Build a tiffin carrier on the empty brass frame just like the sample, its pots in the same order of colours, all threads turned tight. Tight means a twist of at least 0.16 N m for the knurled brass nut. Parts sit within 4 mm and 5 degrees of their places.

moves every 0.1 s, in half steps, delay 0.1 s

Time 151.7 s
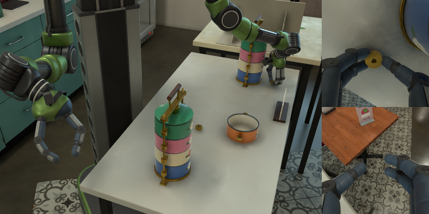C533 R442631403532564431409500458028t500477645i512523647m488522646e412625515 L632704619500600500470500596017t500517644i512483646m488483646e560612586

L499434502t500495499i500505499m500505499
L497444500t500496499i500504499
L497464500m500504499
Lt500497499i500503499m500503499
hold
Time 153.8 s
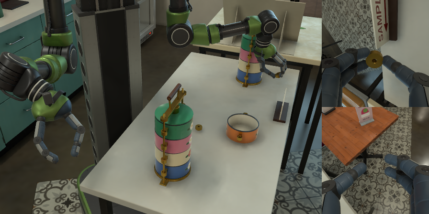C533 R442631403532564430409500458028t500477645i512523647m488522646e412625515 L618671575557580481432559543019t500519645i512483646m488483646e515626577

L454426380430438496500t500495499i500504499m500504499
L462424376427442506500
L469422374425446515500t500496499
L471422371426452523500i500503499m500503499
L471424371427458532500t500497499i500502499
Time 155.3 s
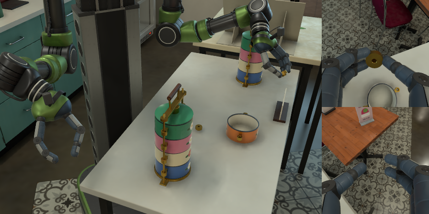C533 R442632403532564431409500458028t500477645i512523647m488522646e412625515 L599637513549567445425500434018t500518645i512483646m488483646e506626579

hold
L499500502
Lm500503499 B498502500
Li500503499 B490506500
Lt500496499 B479513500
Lm500504499 B468519501
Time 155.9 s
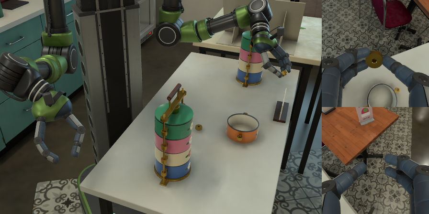C533 R442632404532565431409500458028t500477645i512523647m488522646e413625517 L599637514549567445425500434018t500518645i512483646m488483646e506626580

L502496514 B459525501
B451529501
B446533501
B444534501
B445534501
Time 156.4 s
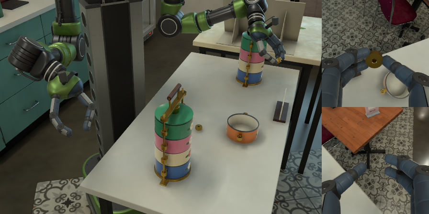C533 R444631431532564431409500458028t500477645i512523647m488522646e415625543 L601636541549567444425500433018t500518645i512483646m488483646e508626606

Lt500497499m500503499 B447532501
B452529501
B459525501
B467520501
B477514501
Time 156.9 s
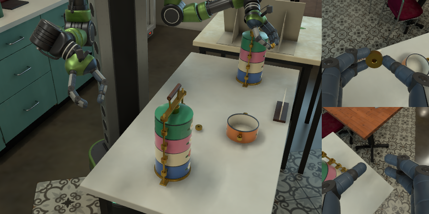C533 R448631462532564431409500458028t500477645i512523647m488522646e418625573 L605636573549567444426500433018t500518645i512483646m488483646e511626637

B489507500
hold
hold
hold
hold
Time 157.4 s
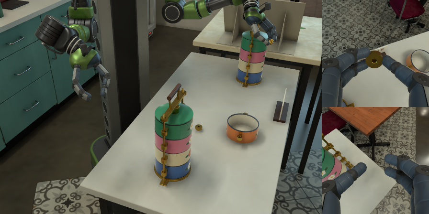C533 R449632468532564431409500458028t500477645i512523647m488522646e419625580 L605637580550567445426500433018t500518645i512483646m488483646e512626644

hold
hold
hold
hold
hold
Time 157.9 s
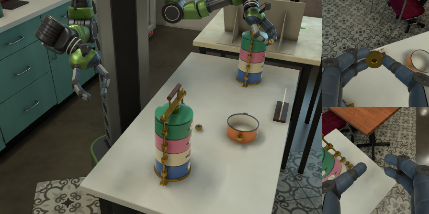C533 R449631469532564431409500458028t500477645i512523647m488522646e419625580 L605636580550567445426500433018t500518645i512483646m488483646e512626644

hold
hold
hold
R510502510
R523510516502500501500t500495500i500504500m500505500
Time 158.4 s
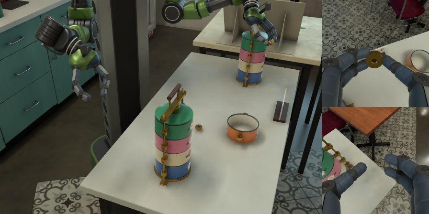C533 R449632468532564431409500458028t500477645i512523647m488522646e419625580 L605637579550567445426500433018t500518645i512483646m488483646e512626644

R545522530503500502500
R567532545505498504500
R592544561507498508500
R610552573508498509500
R621558582510496510500
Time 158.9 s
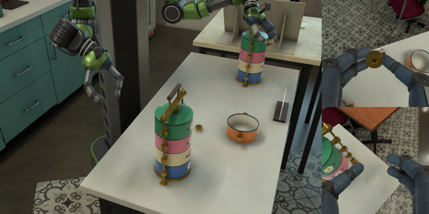C533 R459637474531567433410499457037t500472645i512527647m488527647e420626587 L605637579550567445426500433018t500518645i512483646m488483646e512626644

R623562586513496510500
R622566588516496512500
R619568591519496515500
R617572591523494516500
R614574592529494518500
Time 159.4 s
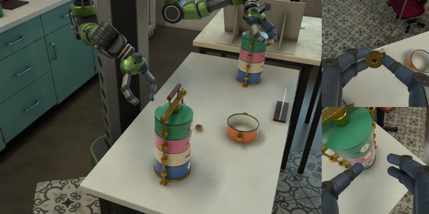C533 R485650492526576440411495455038t500472645i512527647m488527647e419626594 L606637580550567445426500433018t500518645i512483646m488483646e512626644

R612578590535492520500
R611582589538492522500
R609584585541492522500
R610588581544492522500
R608590577548492520500
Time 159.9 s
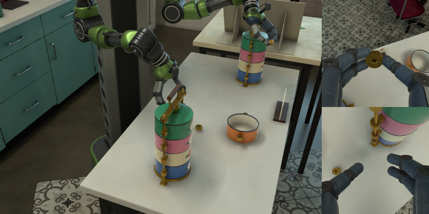C533 R508668511515591461414493450038t500472645i512527647m488527647e426625587 L606637580550567445426500433018t500518645i512483646m488483646e512626644

R604592571546492519500
R592584564542492515500
R578574553536494513500
R558554540527496508500
R537536527519498505500
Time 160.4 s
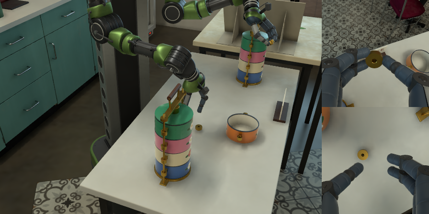C533 R529687527502600491417497444038t500472645i512527647m488527647e445620574 L606637580549567445426500433018t500518645i512483646m488483646e512626644

R519520515
hold
hold
R499498502
hold
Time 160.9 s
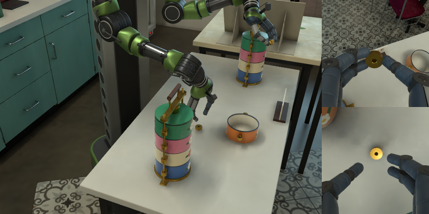C533 R534692530500600500418500443038t500472645i512527647m488527647e452617570 L606637580549567445426500433018t500518645i512483646m488483646e512626644

hold
R497506500500498500500
R498516499
R498534499
R500550497
R498558499
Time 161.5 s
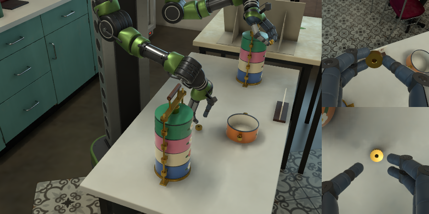C533 R535696530500600500419500442038t500472645i512527647m488527647e453616569 L606637580549567445426500433018t500518645i512483646m488483646e512626644

R498556499
R499542502
R499526502
R499512502
hold
